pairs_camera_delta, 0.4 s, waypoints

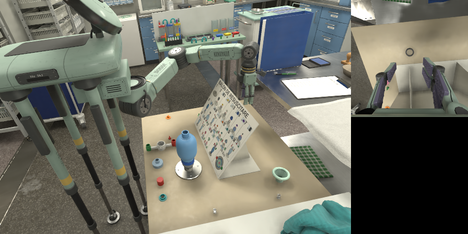R 363 -99 1127, 10 82 57, 7 56 -82, 64. Base. Camera 767, -10 -82 -57

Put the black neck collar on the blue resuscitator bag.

position x=+10 y=+100 z=+70 rotation rx=+0.6 ry=+4.1 rz=+2.8 | base forward=+0 left=+0 turn_left=+0.0
